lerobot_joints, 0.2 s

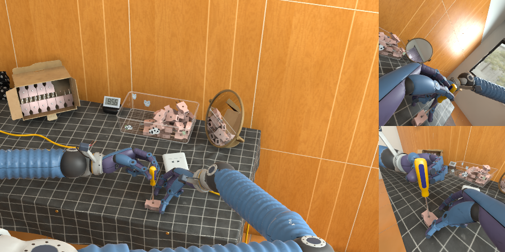R joints 79 66 -93 100 127 -33 -12, 676 -294 627, -31 56 -77, 88 47 -1, 37, tips 15 4 144, 15 78 142, 6 35 80, -9 31 70. L joints 67 21 -82 92 -3 10 150, 664 -267 741, -42 -91 -1, -91 42 -4, 13, tips 18 -27 145, 24 -55 142, 7 -55 142, -9 -29 61. Torso joints 217. Camera -521 -616 1936, 76 15 -64, 22 -97 3
{"right_j1.pos": 79.3, "right_j2.pos": 65.7, "right_j3.pos": -93.5, "right_j4.pos": 100.0, "right_j5.pos": 127.5, "right_j6.pos": -32.9, "right_j7.pos": -11.9, "right_grip.pos": 32, "right_thumb_x.pos": 15.4, "right_thumb_y.pos": 4.0, "right_thumb_z.pos": 143.7, "right_index_x.pos": 15.3, "right_index_y.pos": 77.5, "right_index_z.pos": 142.5, "right_middle_x.pos": 6.4, "right_middle_y.pos": 34.7, "right_middle_z.pos": 79.6, "right_ring_x.pos": -8.9, "right_ring_y.pos": 31.3, "right_ring_z.pos": 70.2, "left_j1.pos": 66.5, "left_j2.pos": 21.5, "left_j3.pos": -82.0, "left_j4.pos": 92.1, "left_j5.pos": -3.5, "left_j6.pos": 9.8, "left_j7.pos": 150.1, "left_grip.pos": 11, "left_thumb_x.pos": 17.6, "left_thumb_y.pos": -26.7, "left_thumb_z.pos": 144.9, "left_index_x.pos": 23.9, "left_index_y.pos": -55.0, "left_index_z.pos": 142.2, "left_middle_x.pos": 7.1, "left_middle_y.pos": -54.5, "left_middle_z.pos": 142.5, "left_ring_x.pos": -8.8, "left_ring_y.pos": -29.0, "left_ring_z.pos": 61.4, "t1.pos": 217.2}

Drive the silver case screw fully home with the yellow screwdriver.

{"right_j1.pos": 79.3, "right_j2.pos": 65.8, "right_j3.pos": -93.4, "right_j4.pos": 100.0, "right_j5.pos": 127.5, "right_j6.pos": -32.9, "right_j7.pos": -11.9, "right_grip.pos": 32, "right_thumb_x.pos": 15.0, "right_thumb_y.pos": 3.9, "right_thumb_z.pos": 143.6, "right_index_x.pos": 15.4, "right_index_y.pos": 77.6, "right_index_z.pos": 142.5, "right_middle_x.pos": 6.5, "right_middle_y.pos": 34.5, "right_middle_z.pos": 80.4, "right_ring_x.pos": -8.9, "right_ring_y.pos": 31.4, "right_ring_z.pos": 69.9, "left_j1.pos": 67.8, "left_j2.pos": 21.3, "left_j3.pos": -83.3, "left_j4.pos": 91.2, "left_j5.pos": -3.2, "left_j6.pos": 11.4, "left_j7.pos": 150.9, "left_grip.pos": 0, "left_thumb_x.pos": 18.3, "left_thumb_y.pos": -56.5, "left_thumb_z.pos": 141.4, "left_index_x.pos": 21.3, "left_index_y.pos": -40.1, "left_index_z.pos": 136.3, "left_middle_x.pos": 5.2, "left_middle_y.pos": -41.0, "left_middle_z.pos": 135.1, "left_ring_x.pos": -8.8, "left_ring_y.pos": -29.4, "left_ring_z.pos": 61.1, "t1.pos": 216.9}
